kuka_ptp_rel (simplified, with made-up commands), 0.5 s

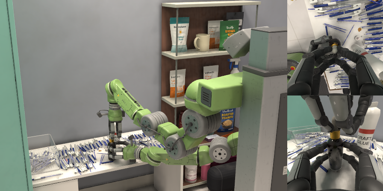R joints -53 34 15 35 84 22 -4, 610 383 60, 82 57 -9, 57 -82 1, 34, tips 18 -24 146, 18 26 146, -18 25 146, -18 -25 146. L joints 17 37 56 23 64 -154 -142, 613 366 126, 0 2 -100, 99 -17 0, 8, tips 20 9 145, 18 -15 145, -18 -5 145, -18 4 145. Torso joints 184. Camera -1031 901 867, 88 -37 -29, -39 -92 -1

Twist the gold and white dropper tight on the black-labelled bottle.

R: GRIP(19.1)
L: PTP_REL {A1 0.21, A2 -1.17, A3 0.08, A4 2.07, A5 1.63, A6 -1.69, A7 -6.93}
L: GRIP(0.0)
